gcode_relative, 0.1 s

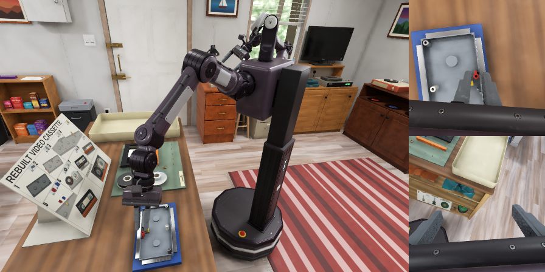R 324 -47 388, 40 59 -71, 92 -28 29, 110. L -9 833 61, -27 33 -91, 76 65 1, 17. Base. Camera -420 1036 642, 56 -66 -50, -75 -66 4

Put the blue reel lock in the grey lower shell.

T2 G91 G1 X13.9 Y-10.1 Z6.8 A-0.8 B-0.6 C3.6 S31.5
